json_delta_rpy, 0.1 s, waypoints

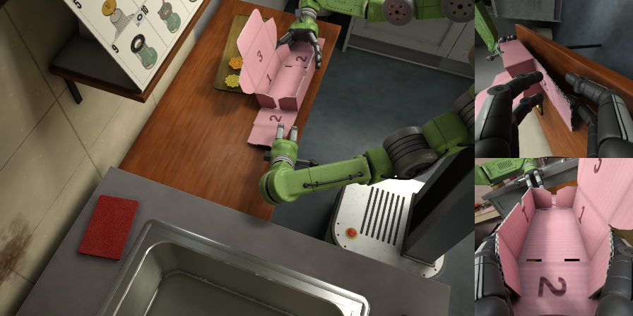R 523 -85 868, -10 95 -29, 96 2 -28, 126, tips 18 -76 146, 18 70 146, -18 66 147, -18 -69 147. L 461 208 864, 18 -86 -48, -6 48 -88, 30, tips 18 23 147, 18 -23 147, -18 -23 147, -18 23 147. Base. Camera 342 874 1831, 19 -49 -85, -93 -37 0

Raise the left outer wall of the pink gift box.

{"right": {"position": {"x": -6.3, "y": 0.0, "z": -11.5}, "rotation": {"roll": 0.2, "pitch": -10.4, "yaw": 0.0}, "grip": 0.91, "thumb": {"thumb_x": 0.0, "thumb_y": 0.9, "thumb_z": 0.4}, "index": {"index_x": 0.0, "index_y": -4.7, "index_z": 1.5}, "middle": {"middle_x": 0.0, "middle_y": -2.9, "middle_z": 0.7}, "ring": {"ring_x": 0.0, "ring_y": 6.0, "ring_z": 1.6}}, "left": {"position": {"x": 13.4, "y": -8.4, "z": 30.1}, "rotation": {"roll": -4.5, "pitch": -6.9, "yaw": -3.7}, "grip": 0.23, "index": {"index_x": 0.0, "index_y": -0.6, "index_z": 0.4}, "middle": {"middle_x": 0.0, "middle_y": 0.1, "middle_z": 0.1}, "ring": {"ring_x": 0.0, "ring_y": -0.2, "ring_z": 0.0}}, "base": {"forward": -0.2, "left": -0.1, "turn_left": 0.0}}
